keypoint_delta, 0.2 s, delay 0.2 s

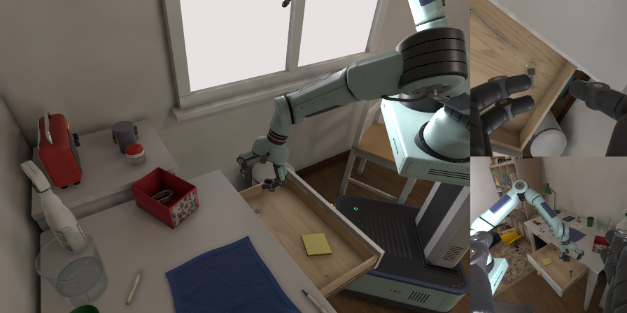R 260 143 1124, -13 21 -97, -97 16 17, 152, tips 0 -92 177, 15 90 178, -15 90 178. L 63 642 717, -29 96 0, -89 -27 37, 47, tips 0 39 165, 15 -31 160, -15 -30 160. Camera 787, -1 60 80, 100 2 0

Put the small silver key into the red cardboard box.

R500500500 L501545505549520493537497511t500494497i500503500m500503500
